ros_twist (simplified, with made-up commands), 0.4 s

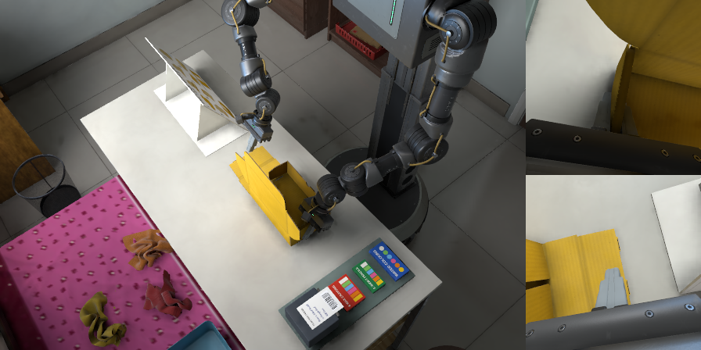R 499 -153 52, 45 1 -89, 0 -100 -1, 0. L 535 227 22, 49 1 -87, 1 -100 0, 9. Base. Camera 962 822 1522, -25 -48 -84, -83 55 -7

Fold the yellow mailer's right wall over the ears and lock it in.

right_twist: {linear: {x: 0.000, y: -0.007, z: -0.008}, angular: {x: 0.00, y: 0.03, z: 0.01}}
right_gripper: {position: 0.000}
left_twist: {linear: {x: -0.002, y: 0.052, z: -0.013}, angular: {x: 0.00, y: 0.00, z: 0.00}}
left_gripper: {position: 0.000}
cmd_vel: {linear: {x: 0.000, y: 0.000}, angular: {z: 0.000}}
